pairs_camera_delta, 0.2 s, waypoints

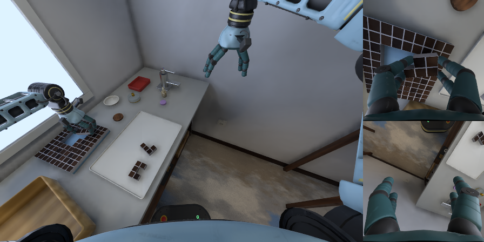R 156 -181 443, 0 63 78, -100 4 -3, 112, tips 19 -66 131, 19 66 131, -19 66 131, -19 -66 131. L -468 39 602, 1 63 78, 100 3 -3, 42, tips 19 33 130, 19 -25 130, -19 -45 131, -19 36 131. Base. Camera 1367, 0 -63 -78

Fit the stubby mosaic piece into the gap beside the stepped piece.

R: position x=+1 y=+0 z=+0 rotation rx=+0.1 ry=+0.0 rz=+0.0 | L: position x=-41 y=+14 z=+10 rotation rx=+0.3 ry=+9.6 rz=+12.7 grip=-15 thumb thumb_x=+0 thumb_y=-11 thumb_z=-2 index index_x=+0 index_y=+9 index_z=-2 middle middle_x=+0 middle_y=+25 middle_z=-2 ring ring_x=+0 ring_y=-19 ring_z=-3 | base forward=+0 left=+0 turn_left=+0.0
